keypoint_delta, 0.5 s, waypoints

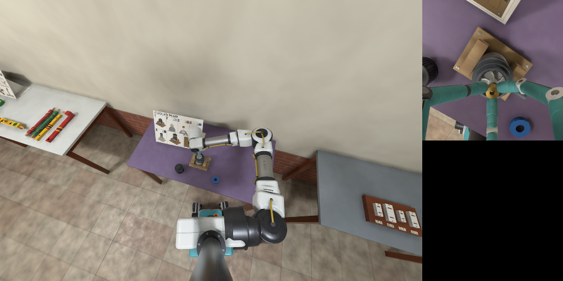R -95 1045 447, 0 100 0, 98 0 -22, 12, tips 0 -13 198, 10 6 199, -11 6 199. Base. Camera 1215, 0 88 48, 100 0 0

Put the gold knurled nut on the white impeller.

R500509500512500497488500503t500507498i488493495m513496496 B500500500
